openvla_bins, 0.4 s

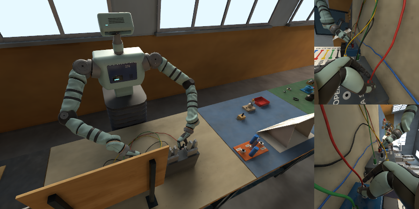R -113 357 830, 22 97 9, 93 -23 29, 7, tips 13 25 104, 13 53 106, 5 36 63. L 172 295 925, 19 98 6, 93 -20 32, 8, tips 13 -25 104, 13 -53 105, 5 -36 62. Base. Camera 863, 3 -77 -64

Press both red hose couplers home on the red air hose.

128 129 127 141 125 132 0 128 132 128 128 124 128 128 128 128 129 129 128 143 124 134 0 128 124 128 128 132 128 128 128 128 128 128 128
